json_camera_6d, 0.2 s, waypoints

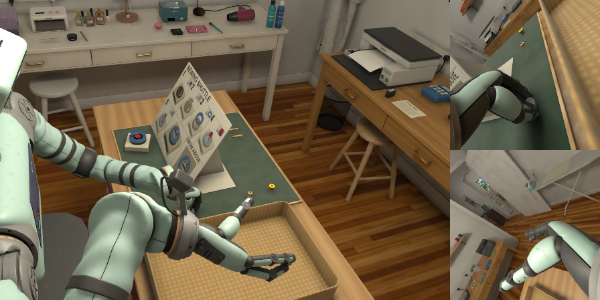R 61 116 594, 73 -26 63, 54 79 -30, 81, tips 13 -10 103, 18 89 104, 3 90 105. L -106 188 1287, -9 78 62, -67 42 -62, 21, tips 13 -21 105, 17 -55 106, 4 -55 106. Base. Camera 979, 8 -78 -62
{"right": {"position": [0.061, 0.116, 0.594], "rotation": [0.420, -0.560, -0.714, 0.537, 0.788, -0.301], "gripper": 0.081, "thumb": [0.013, -0.010, 0.103], "index": [0.018, 0.089, 0.104], "middle": [0.003, 0.090, 0.105]}, "left": {"position": [-0.106, 0.188, 1.287], "rotation": [0.742, 0.468, -0.480, -0.665, 0.421, -0.616], "gripper": 0.021, "thumb": [0.013, -0.021, 0.105], "index": [0.017, -0.055, 0.106], "middle": [0.004, -0.055, 0.106]}, "base": [0.000, 0.000, 0.000]}

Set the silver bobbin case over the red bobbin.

{"right": {"position": [0.062, 0.116, 0.594], "rotation": [0.420, -0.561, -0.714, 0.538, 0.787, -0.302], "gripper": 0.081, "thumb": [0.013, -0.010, 0.103], "index": [0.018, 0.089, 0.104], "middle": [0.003, 0.090, 0.105]}, "left": {"position": [-0.106, 0.188, 1.287], "rotation": [0.742, 0.468, -0.480, -0.665, 0.421, -0.616], "gripper": 0.005, "thumb": [0.014, -0.033, 0.102], "index": [0.017, -0.046, 0.103], "middle": [0.004, -0.053, 0.104]}, "base": [0.000, -0.001, 0.000]}
